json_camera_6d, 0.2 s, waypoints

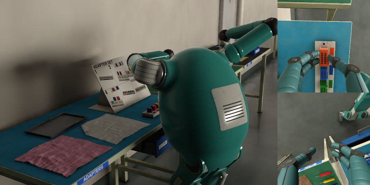R 509 -106 2147, 2 96 27, -80 18 -57, 40, tips 0 -29 145, 12 28 146, -12 28 146. L 199 -7 2200, 11 91 40, 84 14 -53, 18, tips 0 17 145, 12 -18 146, -12 -17 146. Base. Camera 1481, -2 -96 -28
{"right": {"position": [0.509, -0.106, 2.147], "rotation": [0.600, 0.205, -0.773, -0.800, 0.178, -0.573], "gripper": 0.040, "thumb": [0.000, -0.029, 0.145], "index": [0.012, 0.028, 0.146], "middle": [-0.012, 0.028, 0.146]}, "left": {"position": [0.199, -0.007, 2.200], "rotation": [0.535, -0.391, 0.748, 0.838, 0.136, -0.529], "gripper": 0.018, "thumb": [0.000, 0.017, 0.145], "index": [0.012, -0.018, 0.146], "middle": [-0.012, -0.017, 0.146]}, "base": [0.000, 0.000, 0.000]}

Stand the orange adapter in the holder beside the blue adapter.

{"right": {"position": [0.509, -0.106, 2.147], "rotation": [0.601, 0.194, -0.775, -0.799, 0.186, -0.572], "gripper": 0.040, "thumb": [0.000, -0.029, 0.145], "index": [0.012, 0.028, 0.147], "middle": [-0.012, 0.028, 0.147]}, "left": {"position": [0.199, 0.001, 2.201], "rotation": [0.536, -0.390, 0.749, 0.838, 0.136, -0.529], "gripper": 0.003, "thumb": [0.000, 0.009, 0.142], "index": [0.012, -0.012, 0.144], "middle": [-0.012, -0.011, 0.144]}, "base": [0.000, 0.000, 0.000]}
